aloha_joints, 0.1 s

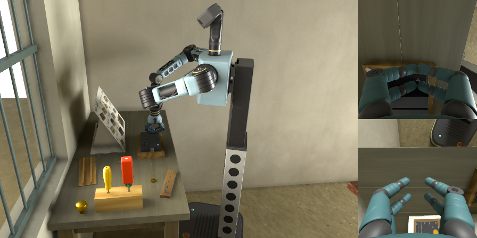R joints 91 56 -118 104 82 -63 -59, 445 -262 100, 1 -1 -100, -34 94 -1, 28, tips 19 -22 131, 19 22 131, -19 22 131, -19 -22 131. L joints 69 4 -107 80 -110 64 -77, 392 -64 26, 2 -7 -100, -94 -34 0, 0, tips 19 7 109, 19 -7 108, -19 -9 109, -19 8 108. Torso joints 806. Base. Camera -80 1470 830, 19 -90 -40, -98 -22 2
[1.197, 0.072, -1.874, 1.400, -1.926, 1.123, -1.336, 0.00, 0.019, 0.007, 0.109, 0.019, -0.007, 0.108, -0.019, -0.009, 0.109, -0.019, 0.008, 0.108, 1.582, 0.970, -2.064, 1.819, 1.432, -1.102, -1.038, 0.25, 0.019, -0.022, 0.131, 0.019, 0.022, 0.131, -0.019, 0.022, 0.131, -0.019, -0.022, 0.131, 0.806, 0.000, 0.000, 0.000]

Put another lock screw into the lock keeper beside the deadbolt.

[1.193, 0.067, -1.875, 1.390, -1.926, 1.121, -1.339, 0.00, 0.019, 0.007, 0.108, 0.019, -0.005, 0.108, -0.019, -0.007, 0.107, -0.019, 0.006, 0.107, 1.582, 0.970, -2.064, 1.818, 1.432, -1.102, -1.039, 0.25, 0.019, -0.023, 0.131, 0.019, 0.022, 0.131, -0.019, 0.022, 0.131, -0.019, -0.022, 0.131, 0.806, 0.000, 0.000, 0.000]
